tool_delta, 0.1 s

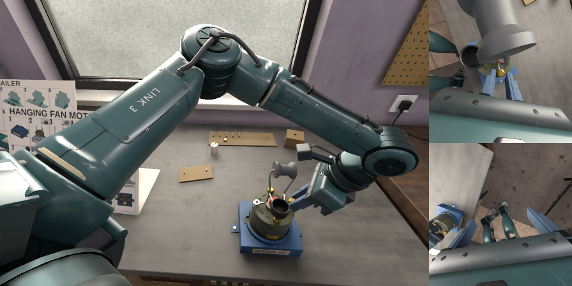R 395 242 37, 0 100 1, 57 0 -82, 110. L 191 379 270, -33 92 22, 56 0 83, 22. Base. Camera 526, 0 61 79, 100 0 0

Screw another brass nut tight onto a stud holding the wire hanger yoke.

R500500500 L501503500524500446500 B500500500
